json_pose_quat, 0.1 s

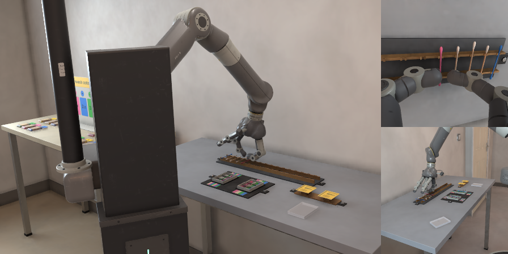R 372 -510 39, 23 12 -97, 85 47 26, 6, tips 0 -16 158, 30 124 158, 0 14 160, -30 124 157. Base. Camera -1118 135 580, 93 -26 -24, -28 -96 -5
{"arm": {"position": [0.372, -0.510, 0.039], "rotation": [0.068, 0.504, 0.854, 0.112], "gripper": 0.006, "thumb": [0.000, -0.016, 0.158], "index": [0.030, 0.124, 0.158], "middle": [0.000, 0.014, 0.160], "ring": [-0.030, 0.124, 0.157]}, "base": [0.000, 0.000, 0.000]}

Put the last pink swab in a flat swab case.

{"arm": {"position": [0.372, -0.510, 0.031], "index": [0.030, 0.125, 0.156]}}
